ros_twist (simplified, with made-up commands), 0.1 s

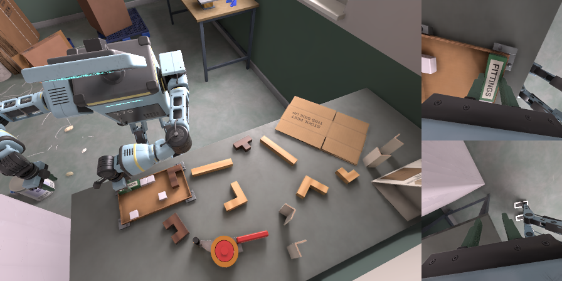R 372 -422 902, 0 -1 -100, -100 0 0, 44. L 432 -93 835, 0 -1 -100, -99 -16 0, 34. Base. Camera 880 288 1731, -56 6 -82, 21 98 -6

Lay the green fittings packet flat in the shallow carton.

right_twist: {linear: {x: 0.000, y: 0.000, z: 0.000}, angular: {x: 0.00, y: 0.00, z: 0.00}}
right_gripper: {position: 0.044}
left_twist: {linear: {x: -0.001, y: -0.002, z: -0.008}, angular: {x: 0.00, y: 0.00, z: 0.00}}
left_gripper: {position: 0.044}
cmd_vel: {linear: {x: 0.000, y: 0.000}, angular: {z: 0.00}}
